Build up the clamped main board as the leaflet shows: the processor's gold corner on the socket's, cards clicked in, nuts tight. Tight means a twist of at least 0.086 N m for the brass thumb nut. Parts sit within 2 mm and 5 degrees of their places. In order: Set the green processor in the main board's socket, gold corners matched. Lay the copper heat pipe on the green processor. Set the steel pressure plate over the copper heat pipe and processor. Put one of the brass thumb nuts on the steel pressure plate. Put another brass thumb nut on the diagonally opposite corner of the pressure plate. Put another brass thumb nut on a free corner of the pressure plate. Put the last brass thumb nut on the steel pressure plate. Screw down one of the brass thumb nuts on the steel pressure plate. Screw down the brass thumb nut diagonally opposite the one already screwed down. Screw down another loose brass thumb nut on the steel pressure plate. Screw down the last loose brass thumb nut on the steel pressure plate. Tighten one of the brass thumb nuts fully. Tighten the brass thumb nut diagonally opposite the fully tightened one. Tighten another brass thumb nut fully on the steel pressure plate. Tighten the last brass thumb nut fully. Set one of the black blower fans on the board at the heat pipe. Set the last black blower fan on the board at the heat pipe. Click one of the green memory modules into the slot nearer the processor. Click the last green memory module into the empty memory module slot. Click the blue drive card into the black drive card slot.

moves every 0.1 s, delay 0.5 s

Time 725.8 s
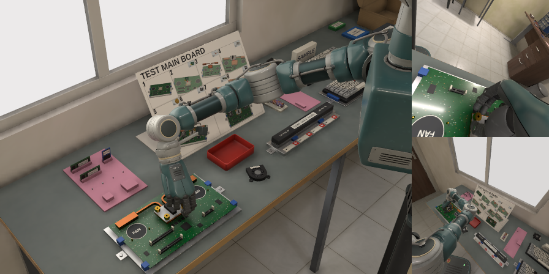C538 R481734476495599509542511410017t515531624i524563625m507563625r490540566l479539560e538676536

R500500499501537501500t501503499i499500500m500498499
R499500500500547501500t502507498i499499499m499494497r500500499l500500499
R498501500500551501500t502513496i499497499m498491496r500500497l501500497e519507526
R496501501500552501500t503516495i499495498m498488495e520515516
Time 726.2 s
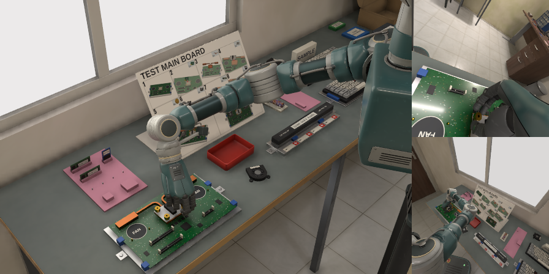C538 R481734476496599509538510408014t515532624i524562625m507561625r490540566l479539560e539677537

R494501503500552501500r500500497l501501497e520521506
R493501506501553501500t501512496i500497499m497487495r500500497l501500497
R492501508502554501500t499504498i500499500m497489495r500500497l500500498
R492501511502554502500t499494502i501503501m497493497r500500497l500500498
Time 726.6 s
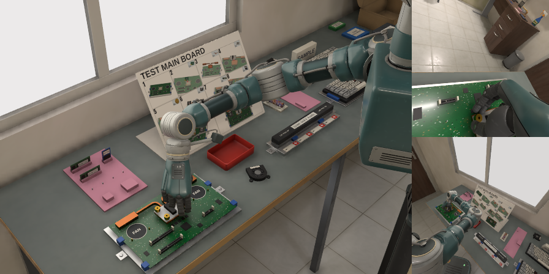C538 R482734475500599511491511401014t514532625i523559625m508565627r490540566l479539559e545680546

R492501514502539502500i501502501r500501497l500501498
R497503509502518501500t499498501i500500501m499498500r499501499l500501499
R500502506502505500500t496505498i499496499m499494498r499501499l500501499
Rt494507497i499496498r500501499l500501499
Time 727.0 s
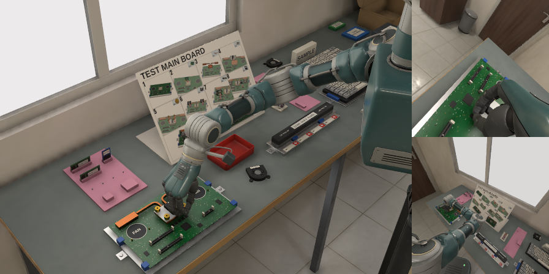C538 R483734472507600506428509431000t516545621i522555624m509564627r490540562l479539556e552688549

Ri499496498m500494498r500501498
Rt493505498
R501502504501498500500t493502500i500498500m500496499r500500501
R501502504501494500500t492494502i501503501m500501500r500499504l501498503
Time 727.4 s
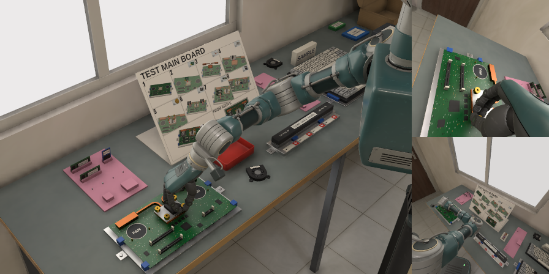C538 R480734474507600502403507477000t523542622i523557625m506557624r490541559l479540553e554693544

R501499504502482499500t492488503i501506501m500505500l501498506
R501495503502468499500t491486503i501506501m500506501r500499507l500499504
R501495503501457499500t490486502m500505500l500500502
R501497502500452500500t491491501i500502500m500502500r500501503l500500502
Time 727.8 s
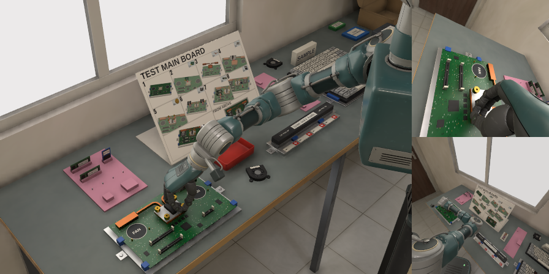C538 R480734474507600502403507478000t524544621i523556624m507557625r490542557l478541552e554693544

R501499499500450500500t498498500r500500501
R501499498500450500500t501502500l500500502
R501500497500450500500
R502503498500451500500t502502500
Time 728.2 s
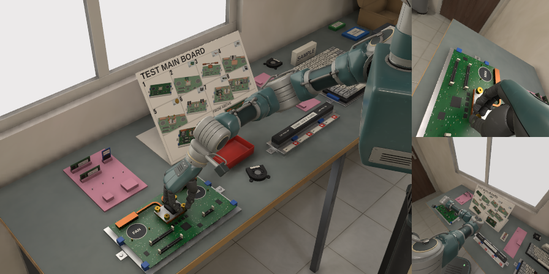C538 R481733474507600505411508455011t520535624i524561625m507561625r490540562l479539557e554690547

R502505499500450500500
R502505500500451500500
R502503499500466500500
hold
